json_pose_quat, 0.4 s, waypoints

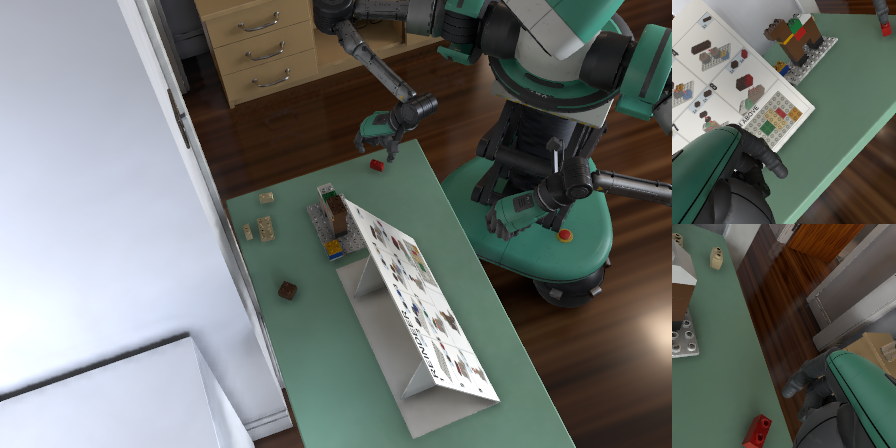R 382 -309 58, 1 0 -100, 4 -100 0, 38, tips 15 10 124, 15 83 126, 7 43 74, -10 40 66, -22 40 59. L 486 56 122, 0 -4 -100, -52 85 -3, 30, tips 15 -16 124, 15 -77 125, 7 -44 74, -10 -40 66, -22 -39 59. Base. Camera 1369 249 1546, -44 -31 -84, -47 88 -8
{"right": {"position": [0.382, -0.309, 0.058], "rotation": [0.002, 1.000, 0.019, 0.003], "gripper": 0.038, "thumb": [0.015, 0.010, 0.124], "index": [0.015, 0.083, 0.126], "middle": [0.007, 0.043, 0.074], "ring": [-0.010, 0.040, 0.066], "little": [-0.022, 0.040, 0.059]}, "left": {"position": [0.486, 0.056, 0.122], "rotation": [0.007, 0.271, -0.962, 0.017], "gripper": 0.030, "thumb": [0.015, -0.016, 0.124], "index": [0.015, -0.077, 0.125], "middle": [0.007, -0.044, 0.074], "ring": [-0.010, -0.040, 0.066], "little": [-0.022, -0.039, 0.059]}, "base": [0.000, 0.000, 0.000]}

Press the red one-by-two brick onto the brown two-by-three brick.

{"right": {"position": [0.381, -0.309, 0.053], "rotation": [0.000, 1.000, 0.017, 0.003], "index": [0.015, 0.084, 0.126], "middle": [0.007, 0.043, 0.073]}, "left": {"rotation": [0.007, 0.275, -0.961, 0.014], "index": [0.015, -0.078, 0.125], "middle": [0.007, -0.044, 0.073], "ring": [-0.010, -0.040, 0.065], "little": [-0.021, -0.039, 0.059]}}
